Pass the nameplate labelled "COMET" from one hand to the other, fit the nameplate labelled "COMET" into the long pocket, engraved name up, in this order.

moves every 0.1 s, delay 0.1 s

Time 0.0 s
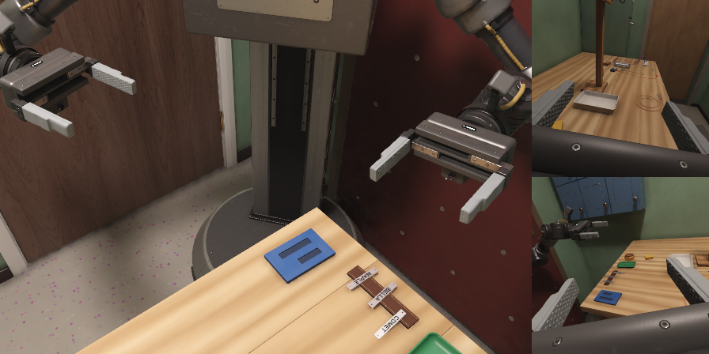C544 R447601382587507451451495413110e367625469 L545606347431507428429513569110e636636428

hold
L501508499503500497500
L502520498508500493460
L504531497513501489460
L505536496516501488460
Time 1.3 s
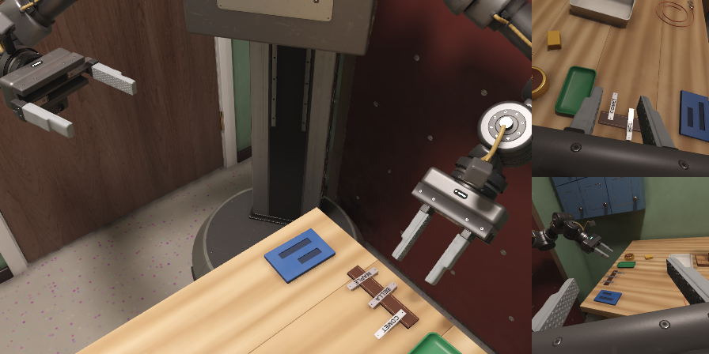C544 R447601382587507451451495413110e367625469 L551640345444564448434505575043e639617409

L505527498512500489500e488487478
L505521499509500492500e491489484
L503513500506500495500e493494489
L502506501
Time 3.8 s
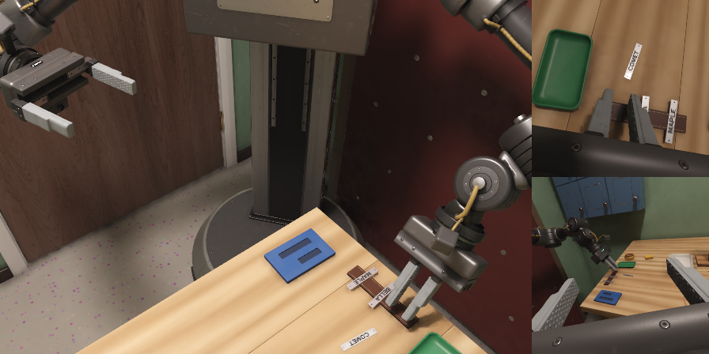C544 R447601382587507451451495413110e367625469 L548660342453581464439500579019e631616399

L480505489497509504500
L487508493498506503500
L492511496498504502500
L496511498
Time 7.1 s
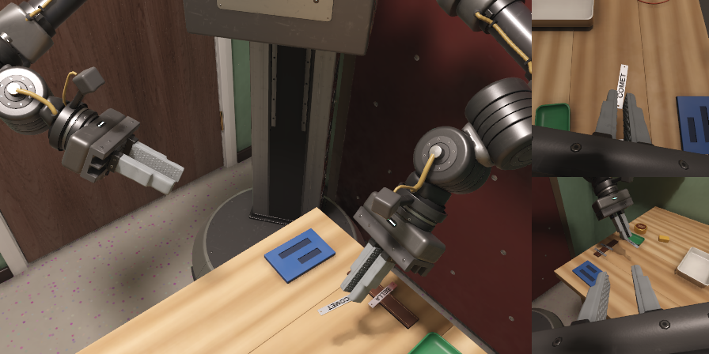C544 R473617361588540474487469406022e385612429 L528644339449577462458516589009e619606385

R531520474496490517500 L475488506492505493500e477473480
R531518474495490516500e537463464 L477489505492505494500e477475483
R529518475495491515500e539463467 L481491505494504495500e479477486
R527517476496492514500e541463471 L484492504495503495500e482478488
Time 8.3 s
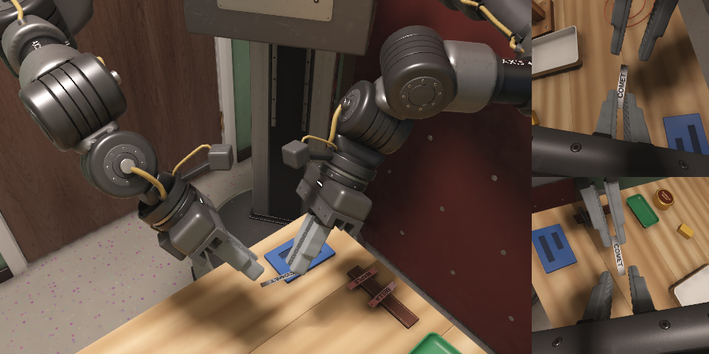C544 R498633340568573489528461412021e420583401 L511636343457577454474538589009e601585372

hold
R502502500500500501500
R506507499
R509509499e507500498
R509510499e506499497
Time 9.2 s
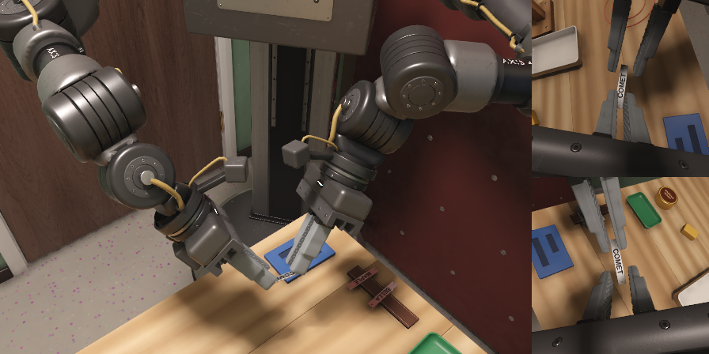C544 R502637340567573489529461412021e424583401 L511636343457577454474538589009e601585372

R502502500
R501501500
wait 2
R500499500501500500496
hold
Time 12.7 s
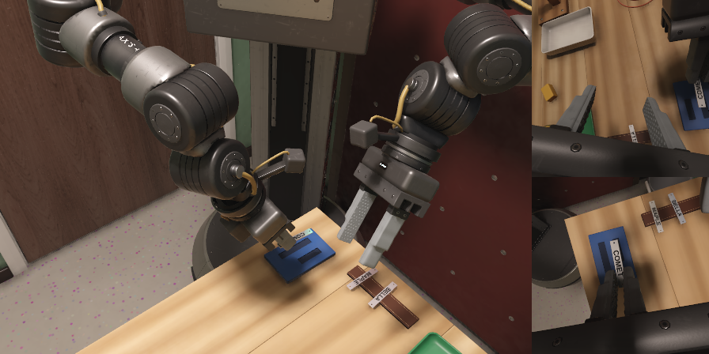C544 R510651367543588521555493416009e439576398 L531632346457577453474539588060e621579381

R501521509 L509502497
R500517504 L507502499
R500509501 L505501499
hold
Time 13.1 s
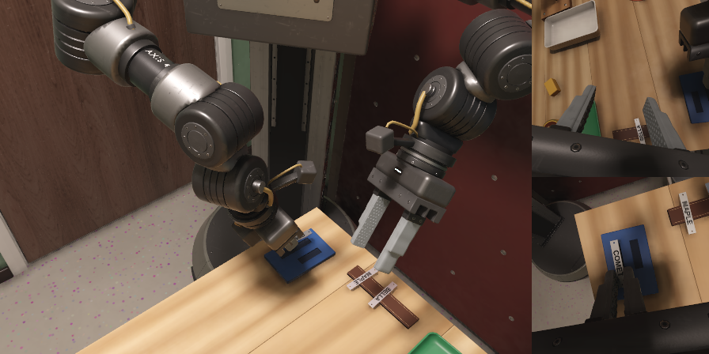C544 R511658372537589527558500419009e444579398 L535632344457577453474539588060e625580383

L500500500
R500500500
hold
R500503500
R500507500
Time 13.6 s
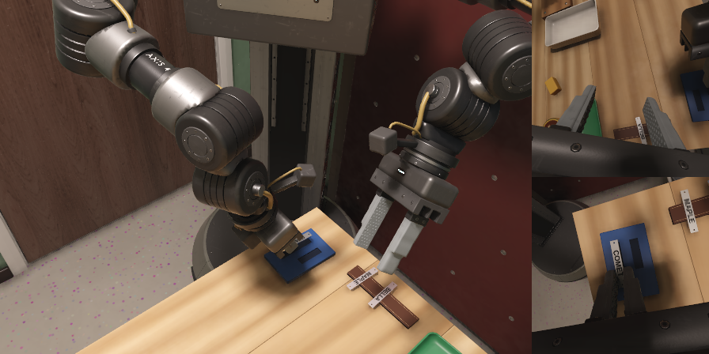C544 R511660372537589527558500419009e444580398 L536632344457577453474539588060e626580384

R500509500
R499508500
R499506500
R499504500
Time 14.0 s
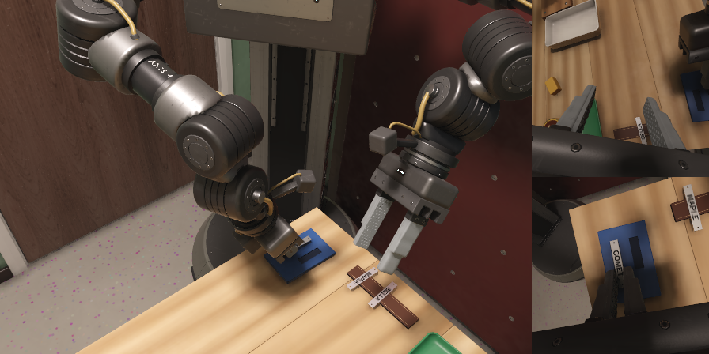C544 R511663372537589527558500419009e445582398 L536632344457577453474539588060e626580384

R500503500
hold
hold
hold
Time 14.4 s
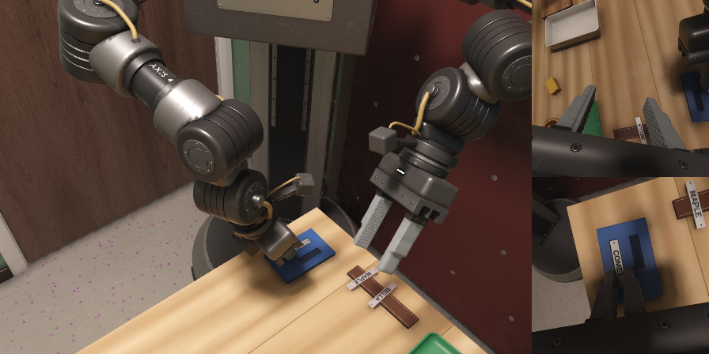C544 R510664372537589527558500419009e445582398 L536632344457577453474539588060e626580384

R500500500500500500509
hold
hold
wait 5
R494484496502500497500
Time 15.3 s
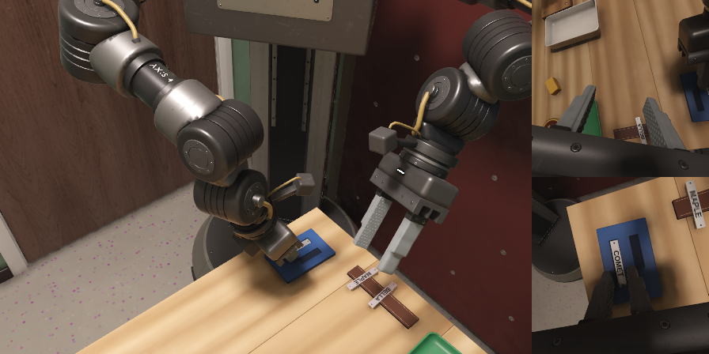C544 R510664372537589527558500419018e445582398 L536632344457577453474539588060e626580384

R487468492504500494540
R482461487507500490540e487477500
R481467487510500486540e490481500
R481471487511500484529e492487500
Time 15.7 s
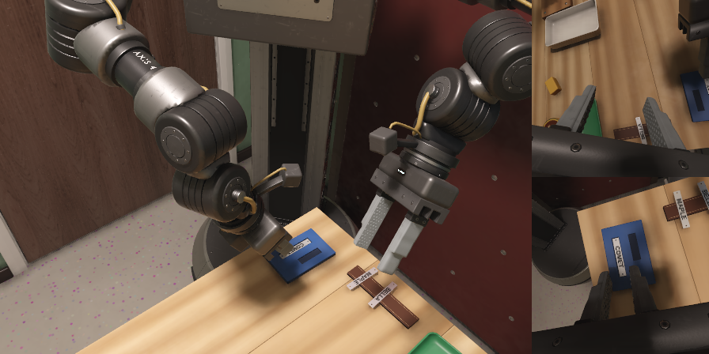C544 R507655369543585531558500419031e442577398 L536632344457577453474539588060e626580384

R483474488511500484500e494492500
R486480490509500487500e497497500
R488485493507500490500e499501500
R494492497504500495500e499501500
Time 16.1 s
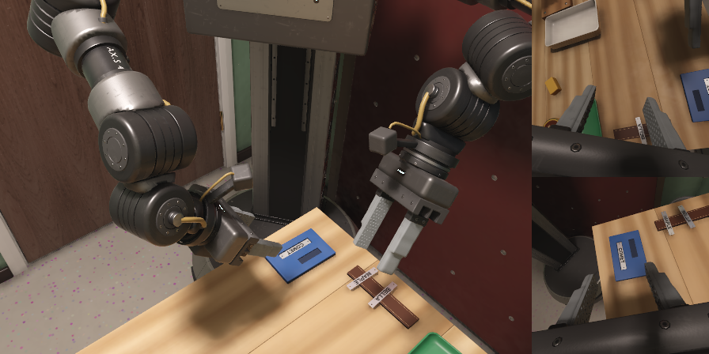C544 R500644364559569542558500419060e439573398 L536632344457577453474539588060e626580384

R498497499502500498500e500501499
hold
hold
hold
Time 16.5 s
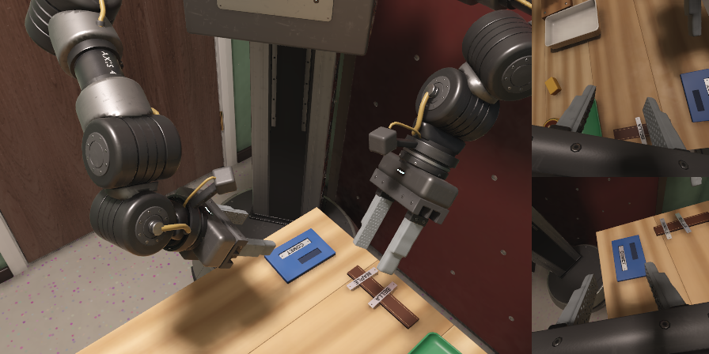C544 R498642363562564545558500419060e439573398 L536632344457577453474539588060e626580384

hold
hold
hold
hold
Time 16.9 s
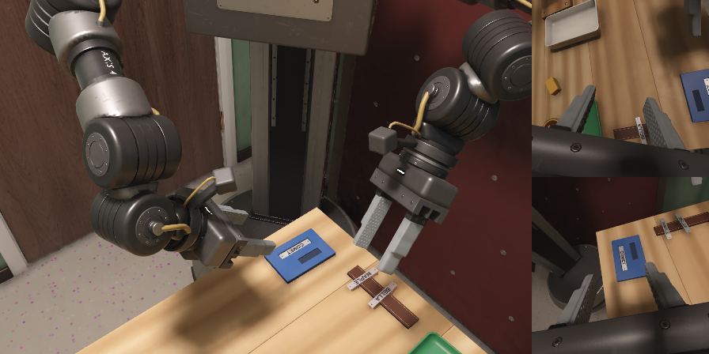C544 R498642363562564545558500419060e439573398 L536632344457577453474539588060e626580384

hold
hold
hold
hold
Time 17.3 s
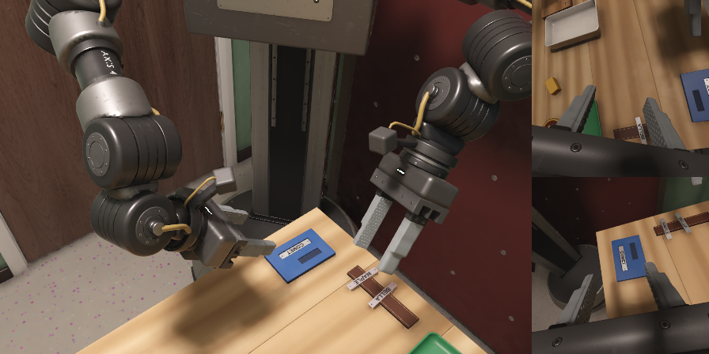C544 R498642363562564545558500419060e439573398 L536632344457577453474539588060e626580384

done
